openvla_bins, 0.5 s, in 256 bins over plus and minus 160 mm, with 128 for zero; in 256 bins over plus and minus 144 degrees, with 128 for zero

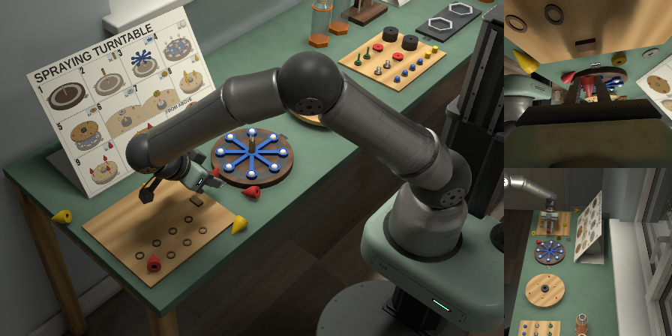R -90 23 1301, 49 22 84, -66 -53 53, 27. Camera 978, 1 -72 -69

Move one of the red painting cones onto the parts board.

136 177 115 138 129 115 55
